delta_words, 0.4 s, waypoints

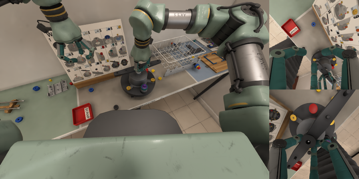R 30 361 361, 0 100 6, 47 5 -88, 22, tips 0 -42 147, 6 5 145, -6 3 145. L -234 267 335, 1 100 0, -34 1 94, 44, tips 0 30 132, 26 -15 132, -26 -15 132. Base. Camera 558, 0 85 53, 100 0 0

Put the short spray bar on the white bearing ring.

R down 11 near 1 tipaway 0 close 15t500526493i491482490m507486492 L right 0 close 1t500500500i500500500m500500500 B500500500
